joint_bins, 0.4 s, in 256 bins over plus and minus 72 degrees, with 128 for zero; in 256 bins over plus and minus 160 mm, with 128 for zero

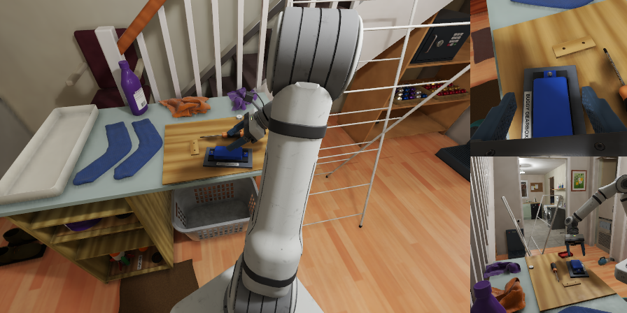R joints 46 17 116 53 70 49, 469 -180 101, 43 63 -65, 83 -56 0, 73. Torso joints 323. Camera -8 106 567, 60 -38 -70, -53 -85 0

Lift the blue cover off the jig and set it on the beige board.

126 134 132 133 121 120 157 128
